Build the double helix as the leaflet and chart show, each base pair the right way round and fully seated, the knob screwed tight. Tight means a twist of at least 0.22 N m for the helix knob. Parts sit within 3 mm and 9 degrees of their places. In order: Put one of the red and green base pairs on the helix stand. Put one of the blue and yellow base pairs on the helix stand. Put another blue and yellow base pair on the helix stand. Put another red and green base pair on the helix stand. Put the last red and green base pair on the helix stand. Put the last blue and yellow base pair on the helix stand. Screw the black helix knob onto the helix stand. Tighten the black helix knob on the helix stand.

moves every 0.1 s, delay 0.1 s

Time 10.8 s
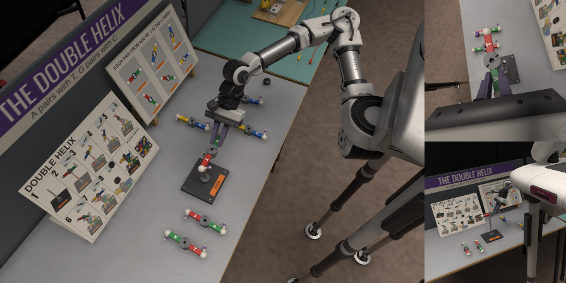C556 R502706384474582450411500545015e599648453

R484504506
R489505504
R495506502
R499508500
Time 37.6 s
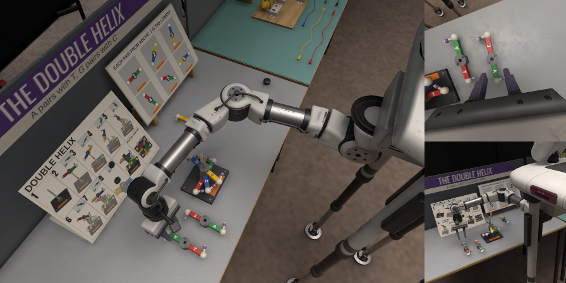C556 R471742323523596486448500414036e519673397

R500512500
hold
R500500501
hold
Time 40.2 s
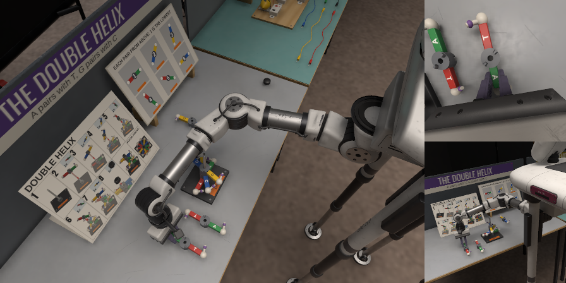C556 R471758325522597486448500415015e519682397

R507463510500516500500
R510463516500525500500e514472532
R513469519500531499500
R514475520500533499500
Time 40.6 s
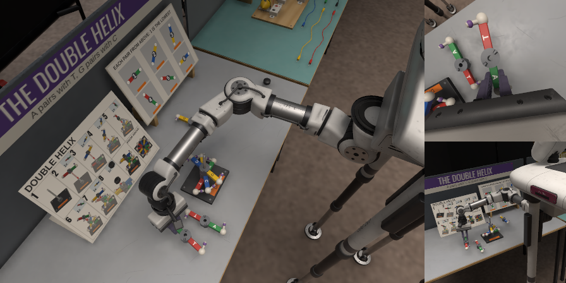C556 R474743330516597481425500434015e524670409

R514478520500534499500
R514478520500534500500
R514479520500534500500
R514479520500534499500
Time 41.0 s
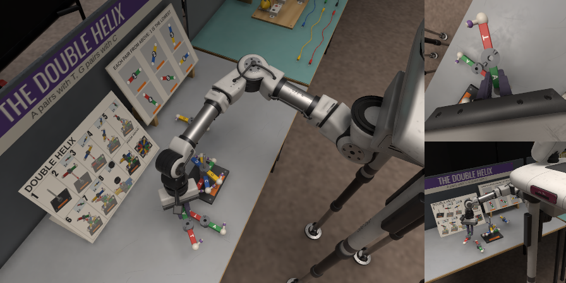C556 R479736338507597476405499470015e531664419

R514480520499534499500
R514480520500534499500
R514479520500534500500
R514479520500534500500e528481518
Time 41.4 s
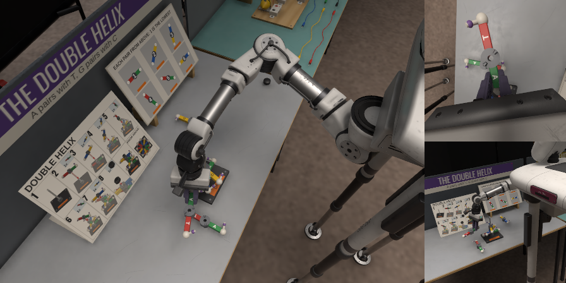C556 R485728346496597475401500517015e542653429

R514479520500534500500e527493520
R514480520500534499500e525496518
R514480520500534499500e524495515
R514479520500534499500e523497514
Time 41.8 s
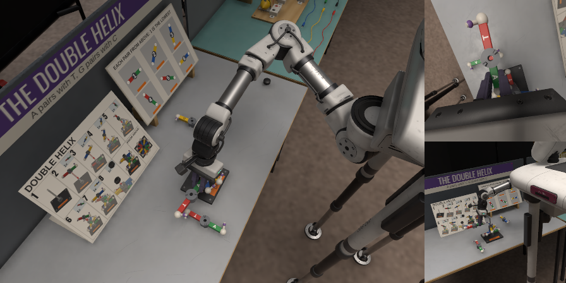C556 R491718355483597480424500565015e556647438

R513479520500534500500e521503515
R513480520500534500500e519499511
R514480520500534500500e517501510
R513481520500533500500e516494506
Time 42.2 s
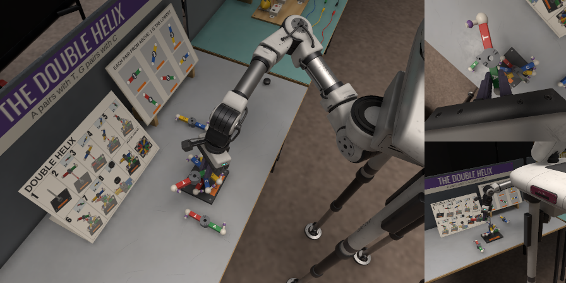C556 R496711362477597489456500590015e562647442

R512483518500532500500e512498505
R510487515500529499500e507499503
R508492512500525499500e504499501
R505498508500519500500e502495499
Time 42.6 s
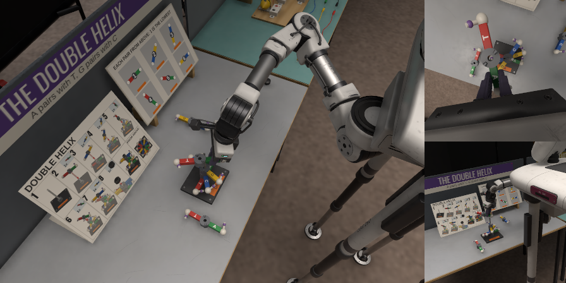C556 R501704368474597499497500600015e567646444

R502504503500514500500
R501506501500509500500
R500504500
hold
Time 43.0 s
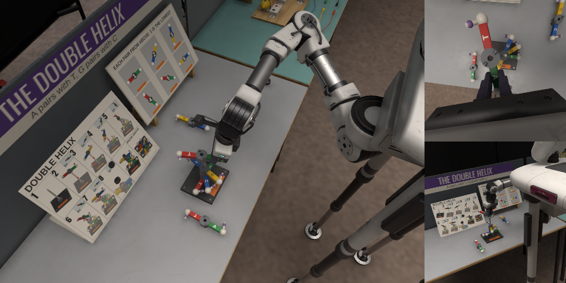C556 R502706370475597504515500599015e567645443

R500500500500500500500
hold
R500500501
R502502507501500502500
R503504514501500503500
R504506519501499504500
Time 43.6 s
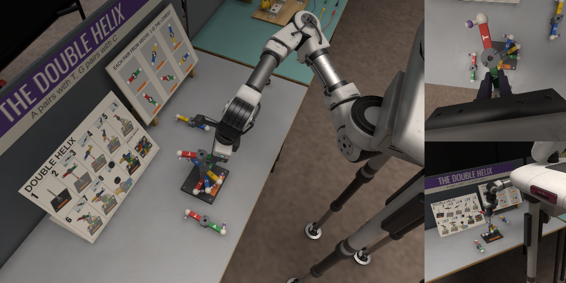C556 R502706372473596505516500599015e570645445

R504506519501499504500
R503506512
R501507504
R500509500
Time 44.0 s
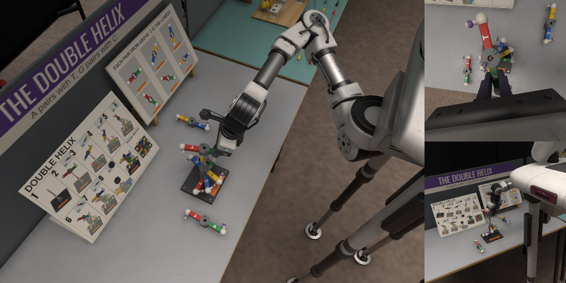C556 R503708378469595505515499599015e576647448

R500510500
R500510500
R501511500
R500511499
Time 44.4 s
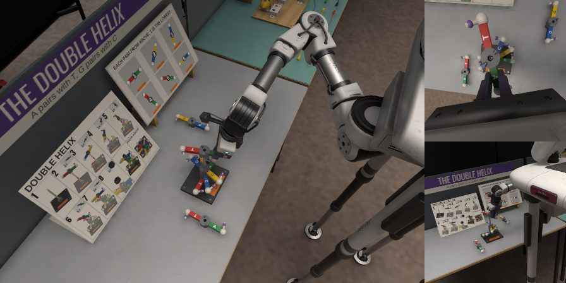C556 R503712378469595505515499599015e575648448

R500510500
hold
R501502500
hold
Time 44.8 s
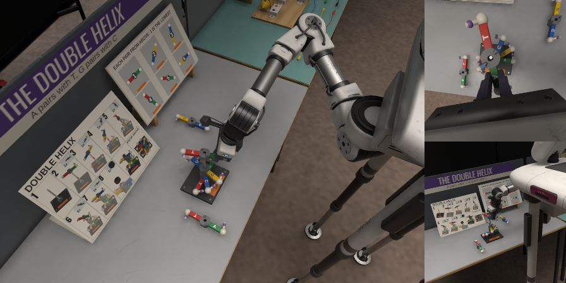C556 R503716378469595506515499599015e574650448

hold
R500506499499500497500
R500512499499500494500
R500521499
R500526499499499498500
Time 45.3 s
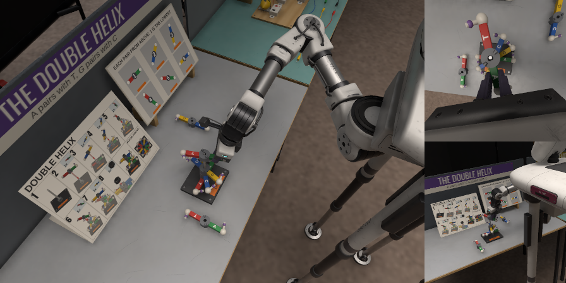C556 R503718378472596505515499599015e573651448

R500529499
R501528499
R500522499500500500500
R500514499
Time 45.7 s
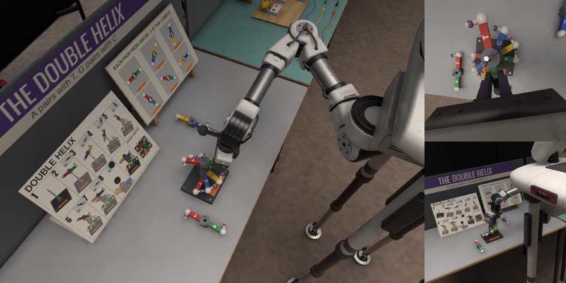C556 R503731378474596505515499599015e570657448

R500508499
R500505499
hold
hold
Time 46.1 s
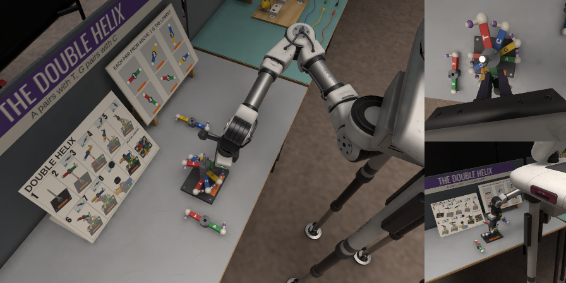C556 R503734378474596505515499599015e569658448

R500501499500500500521
R500500500
hold
R500499500
R500490500
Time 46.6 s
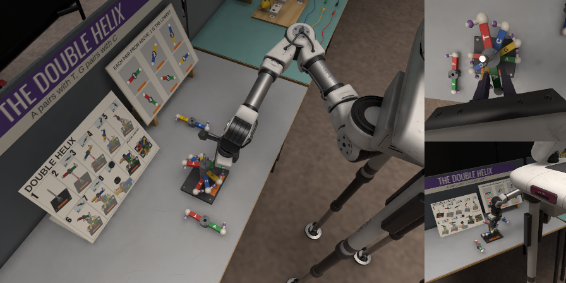C556 R503734378474596505515499599031e569658448

R500479497
R500472484500503500500
R499473468500505499500
R498479454500507499500
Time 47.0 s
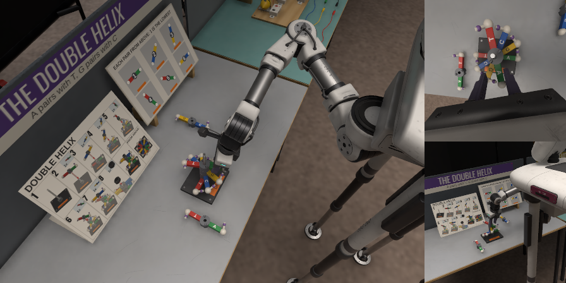C556 R503724372474596506518499598036e565653445

R498486446500508499500
R499492442500509500500
R499497441500509500500
R499508443499510500500
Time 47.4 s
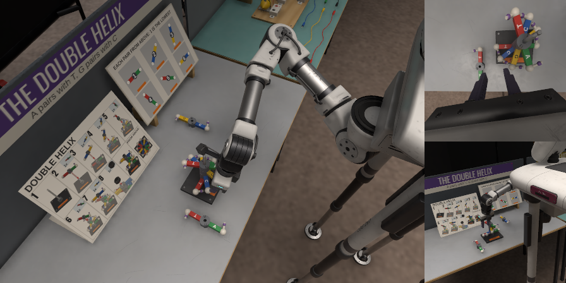C556 R502720349475596509530499595036e545648429

R499520448499511500500
R499534463499511500500
R499543479500510500500
R500544493499508500500
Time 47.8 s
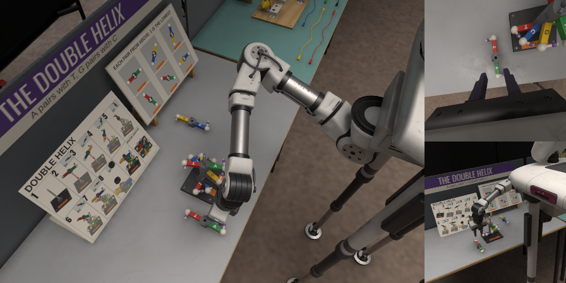C556 R502732334477597512544499590036e530653414

R500539498499506500500
R501529500499504500500
R501521499500502500500
R500511500500501500500
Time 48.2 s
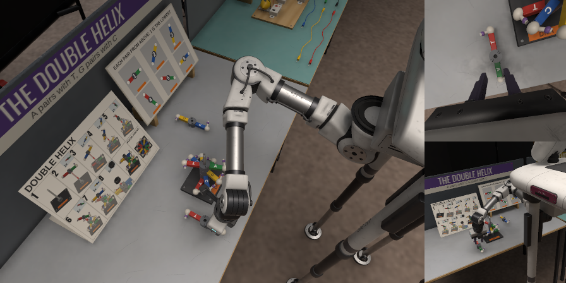C556 R502744333478597513549500587036e527659412

hold
hold
hold
R501506502
R501514504500501500500
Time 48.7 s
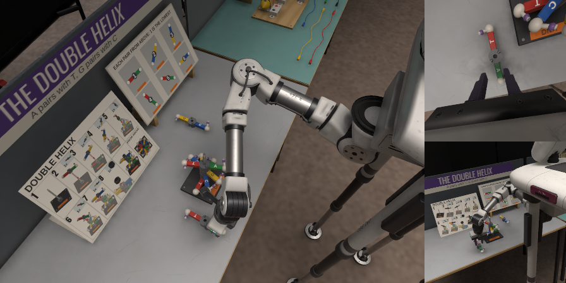C556 R502746333478597513550500587036e527661411

R501521505
R500523505
R500522503
R500519501
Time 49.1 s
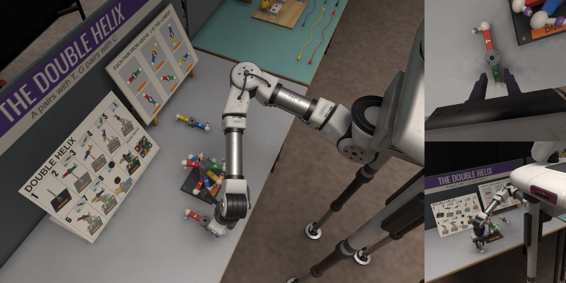C556 R502753335478597513551500586036e526665412

R500514500
R500510500
R500506500
hold
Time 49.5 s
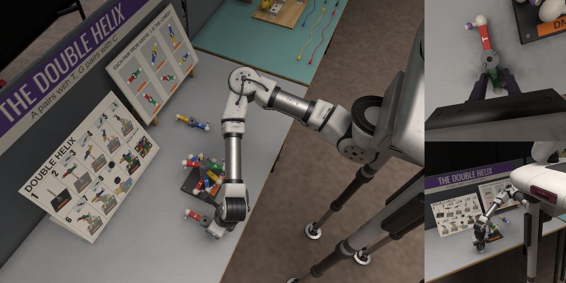C556 R502759335478597513551500586036e526668411

hold
hold
R500499499500500500464
hold
R500500500
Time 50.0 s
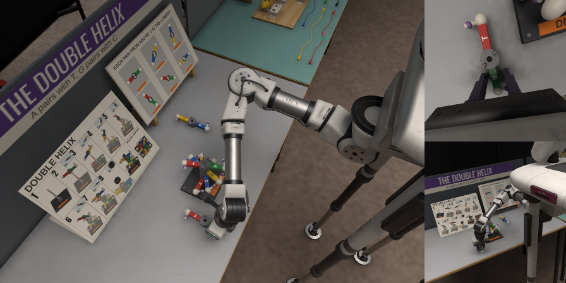C556 R502760335478597513551500586036e525669411

hold
hold
hold
hold
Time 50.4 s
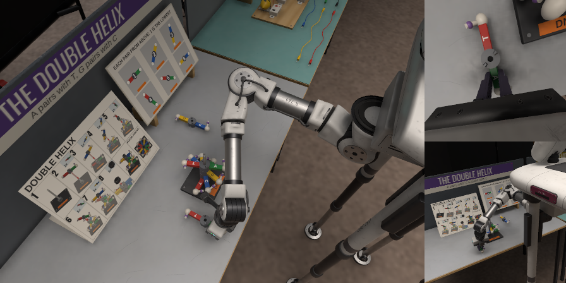C556 R502760335478597513551500586015e525669411

hold
R500494500
R500484500
R500470500500498500500
R500457500500493500500
R500448504500486500500
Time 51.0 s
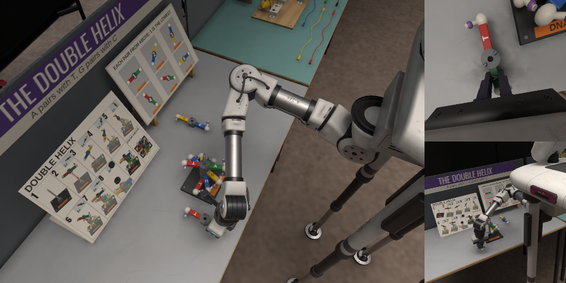C556 R502754335478597513550500587015e526665412

R501445510500479500500
R502448521500474500500
R503453533500472501500
R504459543500472501500
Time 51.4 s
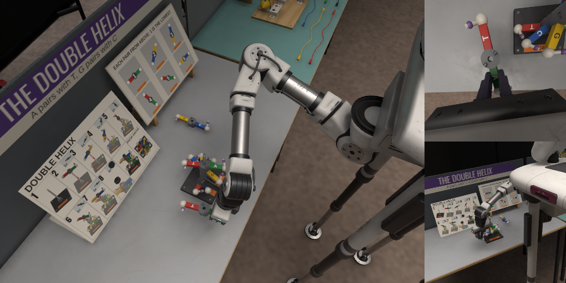C556 R503733339475597506526500597015e535652421

R504464548501472500500
R504468549501473500500
R504470548500474500500
R504473544500477500500
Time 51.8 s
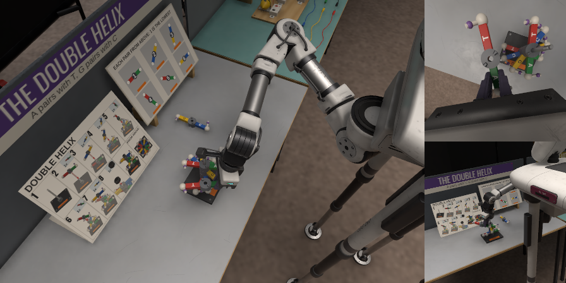C556 R504717357474597497488500599015e559647440

R503477537501481500500
R502483529501485500500
R501487522500488500500
R501492514500492500500
